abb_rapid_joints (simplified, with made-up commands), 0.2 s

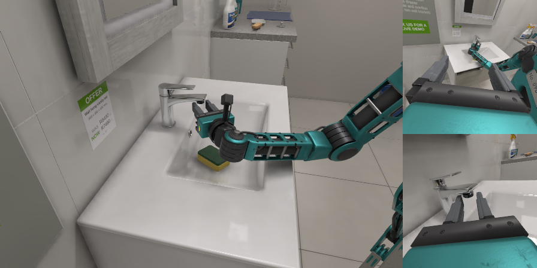R joints 13 20 17 81 -74 -81 -100, 372 -641 897, -18 -98 1, -98 18 0, 32. L joints 48 26 -2 141 -88 86 11, 312 64 1191, 26 -93 -26, -96 -28 1, 94. Torso joints 169. Camera 729 -57 1275, -43 -70 -57, -85 52 0
T_ROB_R: MoveAbsJ [13.2,20.1,16.8,80.8,-74.1,-81.2,-99.6], v10, fine, tool0;
T_ROB_R: g_MoveTo 31.9;
T_ROB_L: MoveAbsJ [47.8,25.9,-1.7,141.4,-88.0,86.2,11.5], v10, fine, tool0;
T_ROB_L: g_MoveTo 94.0;
Set_torso [169.4];

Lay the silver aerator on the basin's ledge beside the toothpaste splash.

T_ROB_R: MoveAbsJ [11.4,20.3,17.2,83.5,-72.3,-79.2,-100.3], v60, fine, tool0;
T_ROB_R: g_MoveTo 36.9;
